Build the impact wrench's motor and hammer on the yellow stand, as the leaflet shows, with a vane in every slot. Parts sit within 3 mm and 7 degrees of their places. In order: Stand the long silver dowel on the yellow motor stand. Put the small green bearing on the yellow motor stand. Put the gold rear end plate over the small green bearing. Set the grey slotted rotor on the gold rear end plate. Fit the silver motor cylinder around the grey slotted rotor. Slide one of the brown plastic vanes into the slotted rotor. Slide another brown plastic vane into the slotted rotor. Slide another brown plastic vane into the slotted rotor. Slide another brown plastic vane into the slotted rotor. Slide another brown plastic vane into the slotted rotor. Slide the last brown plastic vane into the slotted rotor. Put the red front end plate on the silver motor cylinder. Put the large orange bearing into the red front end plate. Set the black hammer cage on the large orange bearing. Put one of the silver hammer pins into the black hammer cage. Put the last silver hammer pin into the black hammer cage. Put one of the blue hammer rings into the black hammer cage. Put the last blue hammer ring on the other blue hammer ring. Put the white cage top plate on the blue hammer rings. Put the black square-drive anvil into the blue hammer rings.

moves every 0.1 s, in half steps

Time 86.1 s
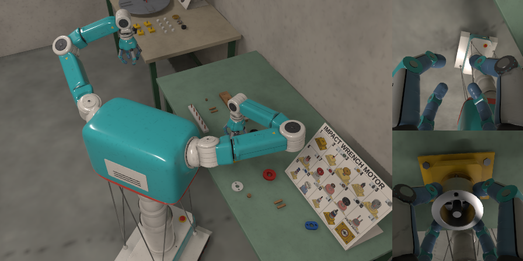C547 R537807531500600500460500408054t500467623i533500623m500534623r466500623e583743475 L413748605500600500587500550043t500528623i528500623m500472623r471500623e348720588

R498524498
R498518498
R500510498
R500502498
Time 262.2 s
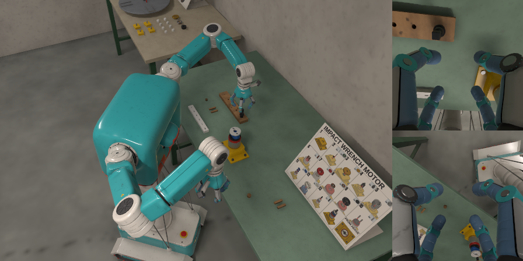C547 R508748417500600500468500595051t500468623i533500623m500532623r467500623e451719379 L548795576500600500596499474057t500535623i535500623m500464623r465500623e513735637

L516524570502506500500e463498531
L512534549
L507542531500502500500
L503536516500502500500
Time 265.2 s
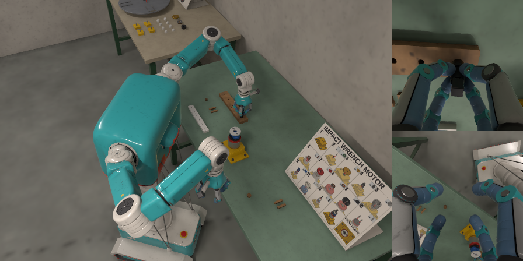C547 R508748417500600500468500595051t500468623i533500623m500532623r467500623e451719379 L550817585500600500596500471012t500513623i513500623m500487623r487500623e510742641

hold
hold
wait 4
L500494500
L500482500
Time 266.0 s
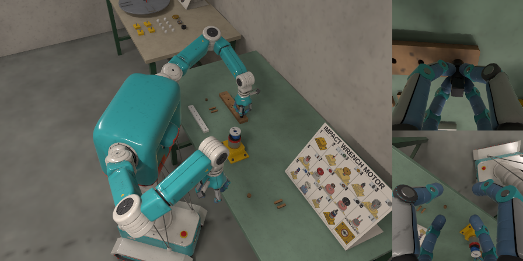C547 R508748417500600500468500595051t500468623i533500623m500532623r467500623e451719379 L550817585500600500596500471011t500512623i513500623m500487622r488500623e510742641

L498468500
L498454500
L497444496
L495446481
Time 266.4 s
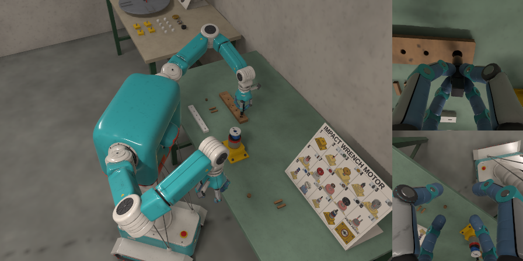C547 R508748417500600500468500595051t500468623i533500623m500532623r467500623e451719379 L550807584500600500596500471011t500512623i513500623m500487622r488500623e509739642

L489450461
L481448438
L478444419
L474438405e552488446
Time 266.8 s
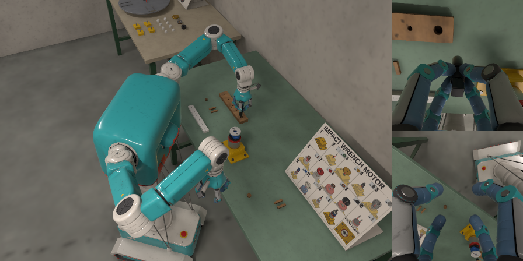C547 R508748417500600500468500595051t500468623i533500623m500532623r467500623e451719379 L546797570501600500596500470011t500512623i513500623m500487622r488500623e514737637

L472434399e554480436
L470434398e553478430
L471436400e550478424
L472440407i485501492r516501491
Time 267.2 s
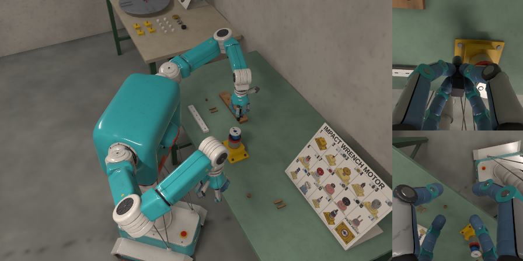C547 R508748417500600500468500595051t500468623i533500623m500532623r467500623e451719379 L541784548501600501596499470011t500512623i513500623m500487622r488500623e526733621

L476446419i485501492r516501491
L480456432i485501492r516501491
L483470446498500502500i485501492r516501491
L487494460i485502492r516502491
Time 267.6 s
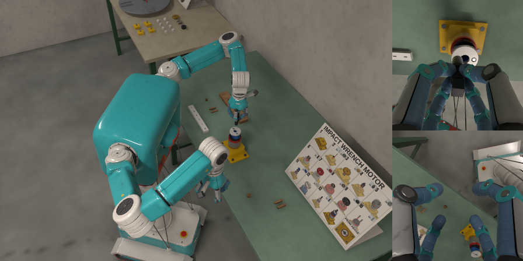C547 R508748417500600500468500595051t500468623i533500623m500532623r467500623e451719379 L537777536500600500596500471011t500512623i513500623m500487622r488500623e532729607

L491516469i485502492r516502491
L493522483i485502492r516502491
L497518494i485502492r516502491
L498510500i485502492r516502491
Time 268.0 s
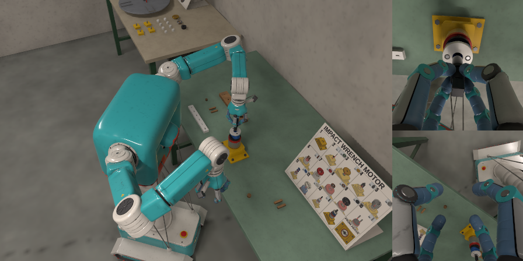C547 R508748417500600500468500595051t500468623i533500623m500532623r467500623e451719379 L536781531500600500596500471011t500512623i513500623m500487622r488500623e534731603

Lt500488493i485502492r516502491
Li485502492r516502491
Li485502492r516502491
Li485502492r516502491
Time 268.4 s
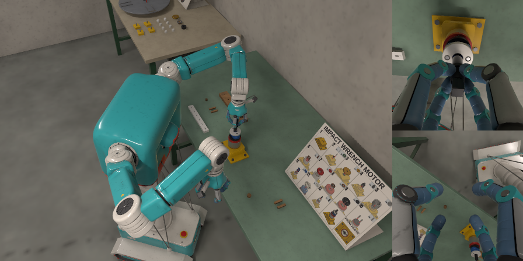C547 R508748417500600500468500595051t500468623i533500623m500532623r467500623e451719379 L536782531500600500596500471011t500512623i513500623m500487622r488500623e534731604

Li485502492r516502491
Li485502492r516502491
L498494502i485502492r516502491
Li485502492r516502491
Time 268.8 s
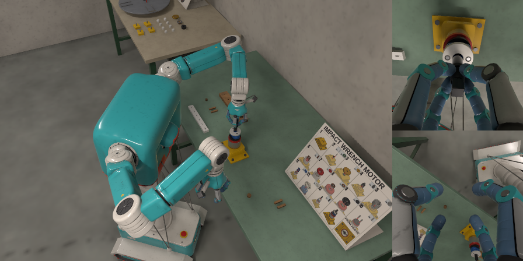C547 R508748417500600500468500595051t500468623i533500623m500532623r467500623e451719379 L536782532500600500596500471011t500512623i513500623m500487622r488500623e534731604

Li485502492r516502491
L498496500i485502492r516502491
Li485502492r516502491
Li485502492r516502491
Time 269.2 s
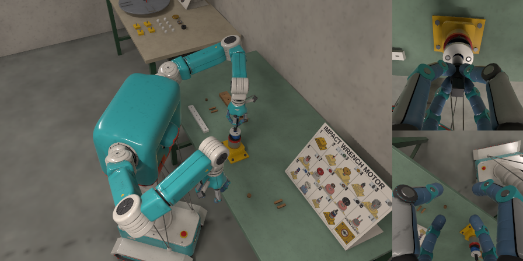C547 R508748417500600500468500595051t500468623i533500623m500532623r467500623e451719379 L536782532500600500596500471011t500512623i513500623m500487622r488500623e534731604

L498496500500498498500i485503492r516502491
L498496500502496498500i485503492r516503491
L498496500502496498500i485503492r516503491
L498498498500496498500i485503492r516503491
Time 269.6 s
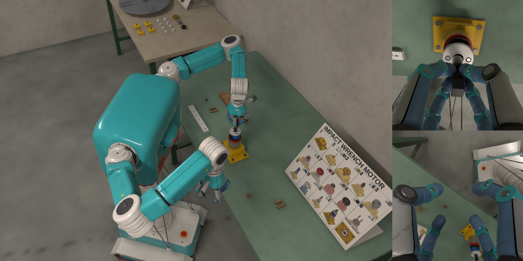C547 R508748417500600500468500595051t500468623i533500623m500532623r467500623e451719379 L536782532501600501596499473011t500512623i513500623m500487622r488500623e534731603

L498498498500496498500i485503492r516503491
L498500500500496500500i485503492r516503491
L498502500i485503492r516503491
L498506500i485503492r516503491
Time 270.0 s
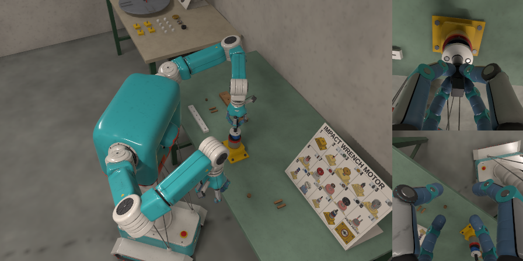C547 R508748417500600500468500595051t500468623i533500623m500532623r467500623e451719379 L536783531501600500597499475011t500512623i513500623m500487622r488500623e534731603

L498508500i485503492r516503491
L498508502i485503492r516503491
L498504502i485503492r516503491
L498506500i485503492r516503491
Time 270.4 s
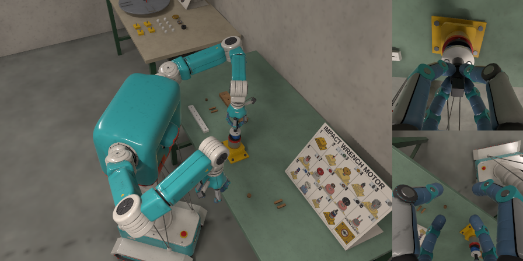C547 R508748417500600500468500595051t500468623i533500623m500532623r467500623e451719379 L536785531501600500597499475011t500512623i513500623m500487622r488500623e535733603

L498510500i485503492r516503491
L498514500i485503492r516503491
L498514500i485503492m500514492r516503491
L498512500i485503492r516503491
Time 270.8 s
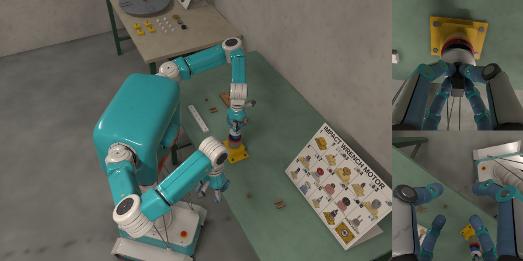C547 R508748417500600500468500595051t500468623i533500623m500532623r467500623e451719379 L536789531501600500597499475011t500512623i513500623m500487622r488500623e535734603

L498508500i485503492r516503491
L498504500i485503492r516503491
Li485503492r516503491
Li485503492r516503491
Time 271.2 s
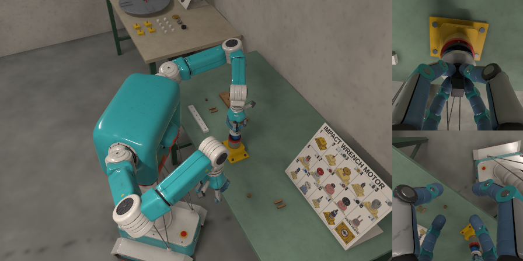C547 R508748417500600500468500595051t500468623i533500623m500532623r467500623e451719379 L536790531501600500597499475011t500512623i513500623m500487622r488500623e535735603

Li485503492r516503491
Li485503492r516503491
L498498502t500494497i492502497m500507497r508502496
Lt500500501i499500500m500501500r501500500
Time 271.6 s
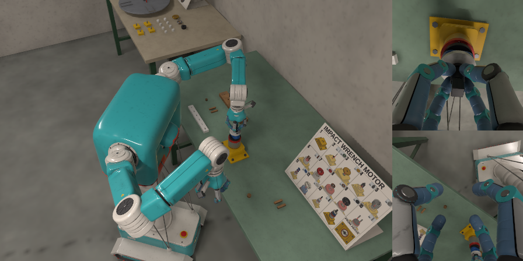C547 R508748417500600500468500595051t500468623i533500623m500532623r467500623e451719379 L536790531501600500597499475012t500513623i513500623m500487623r487500623e535735603

Lt500501500i501500500m500499500r499500500
Lt500502500i503500500m500497500r497500500
Lt500503499i504500499m500496499r497500499
Lt500508500i509500500m500491500r492500500
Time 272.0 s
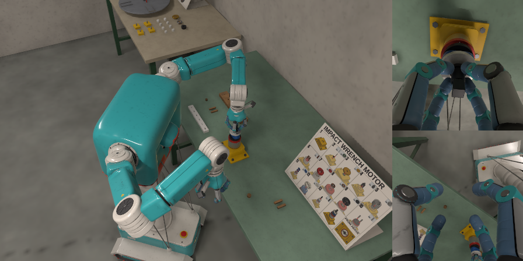C547 R508748417500600500468500595051t500468623i533500623m500532623r467500623e451719379 L536790531501600500597499475018t500516623i516500623m500484622r484500623e535735604

Lt500514499i514500500m500486500r486500500
Lt500512500m500488501
hold
hold
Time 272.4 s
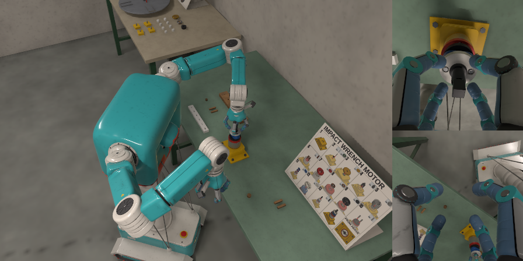C547 R508748417500600500468500595051t500468623i533500623m500532623r467500623e451719379 L536790532501600500597499475043t500529623i528500623m500472623r472500623e535735604

hold
hold
L498490500
L498480500
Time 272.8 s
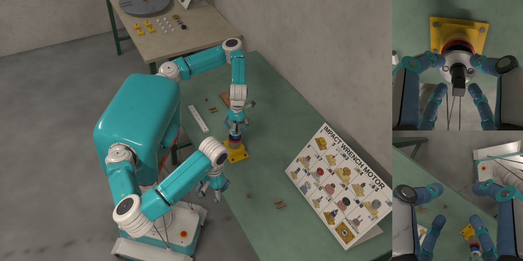C547 R508748417500600500468500595051t500468623i533500623m500532623r467500623e451719379 L536789531501600500597499475044t500529623i529500623m500471623r471500623e535735604

L498462500
L500440500
L504428510e487460506
L508428525
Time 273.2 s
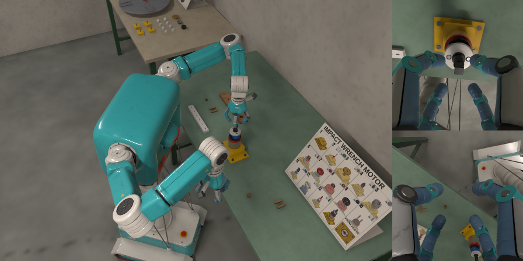C547 R508748417500600500468500595051t500468623i533500623m500532623r467500623e451719379 L537777533501600500597499475044t500529623i529500623m500471623r471500623e534729604

L516438544
L523450563
L529460574
L530464578500500502500
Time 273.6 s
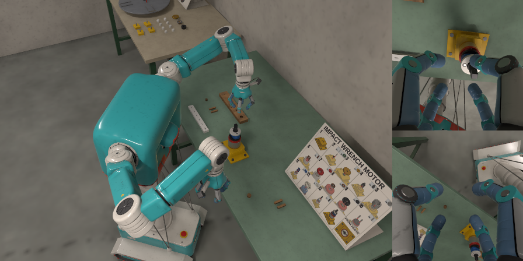C547 R508748417500600500468500595051t500468623i533500623m500532623r467500623e451719379 L542768547501600500597499475044t500529623i529500623m500471623r471500623e528726615

L527468573
L523474561
L518480544500500500500
L511486527
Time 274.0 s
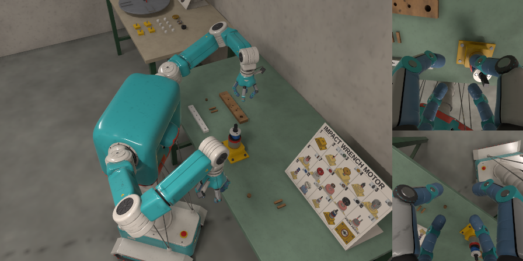C547 R508748417500600500468500595051t500468623i533500623m500532623r467500623e451719379 L547764558500600500597500475044t500529623i529500623m500471623r471500623e522725624

L504490513
L501494506
hold
hold
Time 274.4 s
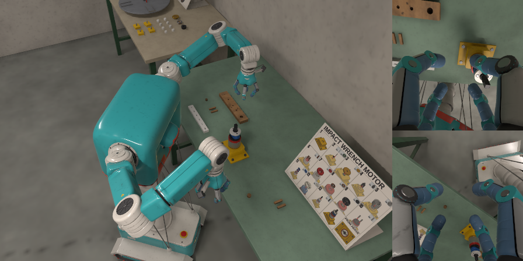C547 R508748417500600500468500595051t500468623i533500623m500532623r467500623e451719379 L547763559500600500597500475044t500529623i529500623m500471623r471500623e521725625

hold
hold
hold
hold
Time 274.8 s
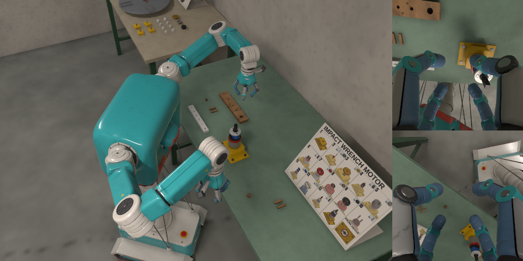C547 R508748417500600500468500595051t500468623i533500623m500532623r467500623e451719379 L547763559500600500597500475044t500529623i529500623m500471623r471500623e521725625

hold
hold
hold
hold
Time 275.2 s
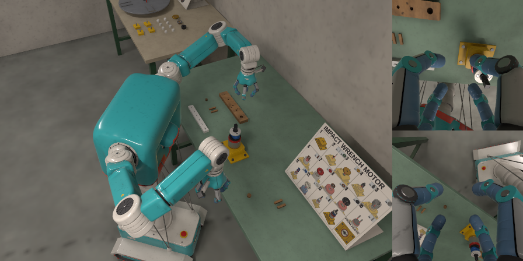C547 R508748417500600500468500595051t500468623i533500623m500532623r467500623e451719379 L547763559500600500597500475044t500529623i529500623m500471623r471500623e521725625

done
